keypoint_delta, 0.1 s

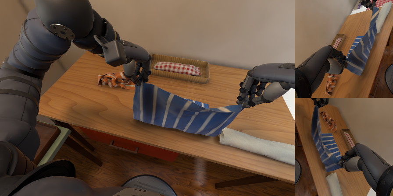R 254 265 196, 0 100 0, -40 0 92, 0, tips 15 41 125, 22 53 126, 4 51 125, -12 48 122, -27 49 109. L -28 266 268, 0 100 -1, -79 0 -61, 0, tips 17 -48 121, 23 -59 126, 4 -55 125, -12 -52 122, -28 -53 109. Base. Head 15 52. Camera 1409, 0 79 62, 100 0 0

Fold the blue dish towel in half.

R500500500t504530485i497481491m501492495r500500500l499500500 L500500500t501482491i497516494m500506497r500500500l500500500 B500500500
